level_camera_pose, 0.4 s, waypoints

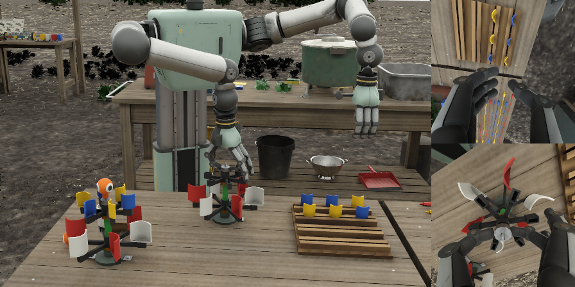R 35 540 1370, 2 100 4, 90 0 -43, 25, tips 0 -23 128, 23 78 145, 0 19 131, -23 78 145. L 451 417 1388, 0 100 0, 0 0 100, 17, tips 0 18 145, 23 -16 147, 0 -17 147, -23 -16 146. Base. Camera 1550, 0 31 95, 100 -1 0
R509635592502600504590500457025t500500500i500500500m500500500r500500500 L613604597500600500500500600017t500500500i500500500m500500500r500500500 B500500500

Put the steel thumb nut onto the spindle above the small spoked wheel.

R508635592502600504590500457043t500494501i500515491m500512500r500515491 Lm500499499
